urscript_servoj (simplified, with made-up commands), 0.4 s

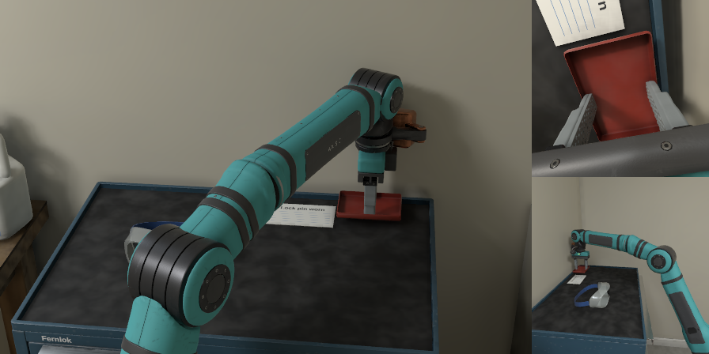R joints -64 26 62 0 91 64, 439 763 29, 0 0 -100, 0 100 0, 60. Camera 473 -690 905, -14 86 -49, 99 14 -3
servoj([-1.1103, 0.4504, 1.0891, 0.0019, 1.5946, 1.1110])
rq_move(116)

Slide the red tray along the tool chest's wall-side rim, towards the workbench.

servoj([-1.2029, 0.3774, 1.1990, 0.0012, 1.5572, 1.2037])
rq_move(111)
